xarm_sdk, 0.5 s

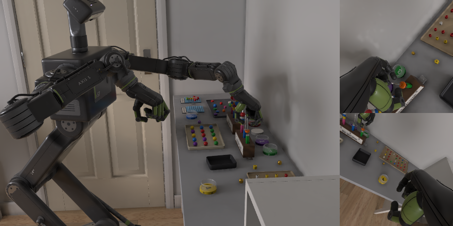R 390 -286 238, 0 1 -100, 99 16 0, 13, tips 17 27 106, 18 67 107, 7 44 74, -10 40 66, -21 39 60. L 666 36 122, -10 4 -99, -100 -2 9, 11, tips 17 -28 107, 18 -64 109, 6 -44 71, -10 -40 64, -21 -39 58. Base. Camera 729 -1329 660, -24 91 -34, 97 25 -4
right.set_servo_cartesian([390.3, -286.4, 238.3, 179.7, -0.5, 99.0])
right.set_gripper_position(115)
right.move_thumb(17.2, 27.2, 106.5)
right.move_index(17.5, 66.6, 107.5)
right.move_middle(6.6, 43.7, 74.0)
right.move_ring(-9.6, 40.0, 65.9)
right.move_little(-21.4, 38.5, 59.9)
left.set_servo_cartesian([666.3, 36.1, 122.4, 174.5, 2.2, -89.3])
left.set_gripper_position(95)
left.move_thumb(17.4, -28.0, 107.0)
left.move_index(18.0, -63.7, 108.6)
left.move_middle(6.4, -43.6, 71.4)
left.move_ring(-9.8, -40.4, 63.7)
left.move_little(-21.4, -39.3, 57.7)
base.move(0.0, 0.0, 0.0)

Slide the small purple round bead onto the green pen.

right.set_servo_cartesian([390.4, -286.4, 238.3, 179.7, -0.4, 99.1])
right.set_gripper_position(116)
right.move_thumb(17.1, 26.6, 106.4)
right.move_index(17.5, 66.6, 107.4)
right.move_middle(6.6, 43.8, 73.6)
right.move_ring(-9.6, 40.6, 65.4)
right.move_little(-21.3, 38.6, 59.9)
left.set_servo_cartesian([666.2, 36.6, 142.0, 174.5, 2.2, -89.3])
left.set_gripper_position(98)
left.move_thumb(17.4, -27.6, 107.3)
left.move_index(17.0, -65.6, 108.4)
left.move_middle(6.4, -43.6, 74.3)
left.move_ring(-9.8, -40.4, 65.7)
left.move_little(-20.6, -39.3, 59.7)
base.move(0.1, -0.1, 0.0)
